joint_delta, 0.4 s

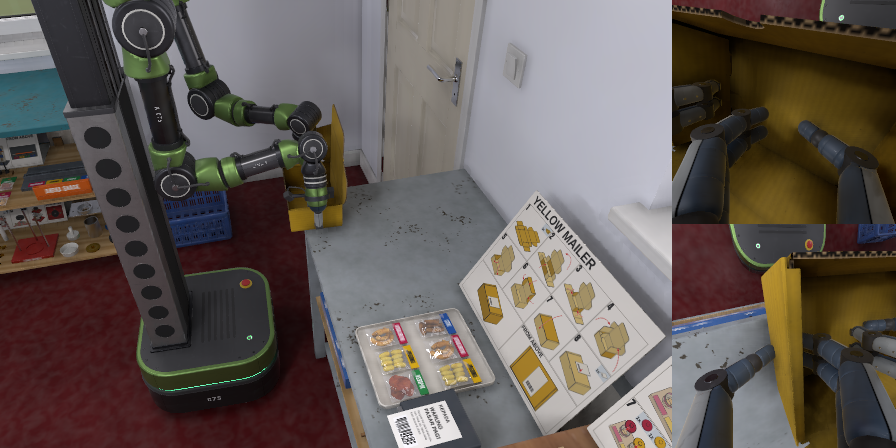R joints -1 -9 110 -23 -102 -93, 403 -214 30, 0 31 -95, 2 95 31, 18, tips 0 -17 142, 12 19 145, -12 19 145. L joints -40 7 92 -11 -109 -46, 410 -91 28, 5 -43 -90, -9 90 -43, 32, tips 0 24 144, 12 -25 147, -12 -25 147. Torso joints 647. Base. Camera 274 -1394 977, 12 77 -63, 98 -18 -3

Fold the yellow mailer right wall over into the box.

R561502504570512455482t500522491i500477492m500478492 L503494482505524501531t500531503i500500500m500501499 T499 B500500500
